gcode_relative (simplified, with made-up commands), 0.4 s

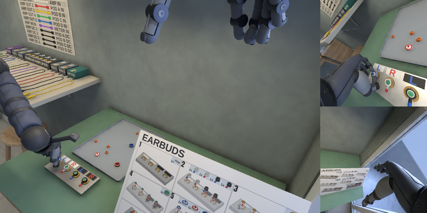R 480 -100 582, 0 0 -100, 100 0 0, 96, tips 15 -12 123, 21 106 124, 4 106 125, -13 107 122, -28 104 102. L 232 373 25, 0 0 -100, -9 -100 0, 7, tips 18 -31 107, 18 -62 108, 7 -45 64, -10 -43 56, -22 -42 51. Base. Camera 350 -301 618, 35 80 -49, 93 -37 6

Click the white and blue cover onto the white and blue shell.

T2 G91 G1 X0.1 Y-0.4 Z-6.6 A0.0 B0.0 C0.0 S0.0
